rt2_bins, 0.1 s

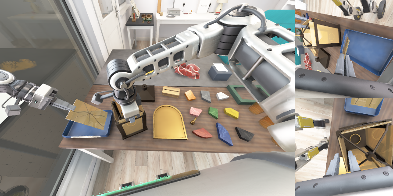R 323 11 981, 0 0 -100, 98 21 0, 24. L 421 267 975, -11 -63 -77, 13 76 -64, 2. Base. Head -11 50. Camera 115 -15 1340, 62 -13 -77, -20 -98 0

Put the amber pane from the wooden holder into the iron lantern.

0 128 128 132 128 128 128 199 128 128 128 128 128 128 255 128 128 128 128 128
